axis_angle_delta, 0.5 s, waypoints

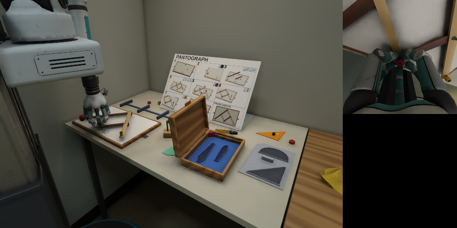R 194 279 832, 0 0 -100, -18 -98 0, 27, tips 0 -21 146, 20 -6 147, 13 17 146, -13 17 147, -20 -7 146. Base. Camera 35 -615 1266, 48 76 -43, 84 -54 -2

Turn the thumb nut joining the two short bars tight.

position: 0.0 0.0 0.2; rotation: 0.00 0.00 1.00 52.3; gripper: 2.8; thumb: 0.0 -0.1 0.0; index: 0.0 0.0 0.0; middle: 0.0 0.0 0.0; ring: 0.0 0.1 0.0; little: -0.1 0.0 0.1
base: 0.0 0.0 0.0
